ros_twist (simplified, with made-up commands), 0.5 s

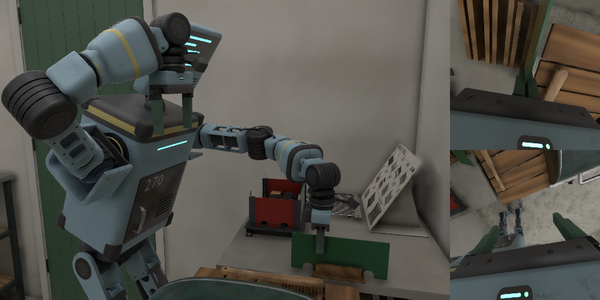R 326 -266 441, 0 0 -100, 0 -100 0, 110. L 616 2 78, 0 0 -100, 13 -99 0, 3. Base. Camera 772 -968 532, -41 90 -18, 91 41 -2

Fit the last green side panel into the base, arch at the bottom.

right_twist: {linear: {x: 0.000, y: 0.000, z: 0.000}, angular: {x: 0.00, y: 0.00, z: 0.00}}
right_gripper: {position: 0.110}
left_twist: {linear: {x: -0.040, y: 0.051, z: 0.122}, angular: {x: 0.01, y: 0.01, z: -0.21}}
left_gripper: {position: 0.000}
cmd_vel: {linear: {x: 0.000, y: 0.000}, angular: {z: 0.000}}
